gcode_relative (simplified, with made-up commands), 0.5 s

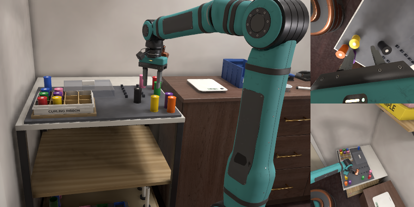R 607 25 124, 0 0 -100, 80 60 0, 50. Camera -419 592 481, 81 -47 -35, -48 -88 6

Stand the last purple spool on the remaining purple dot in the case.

G91 G1 X-13.3 Y-56.7 Z-19.1 A0.0 B-0.2 C0.3 S50.2
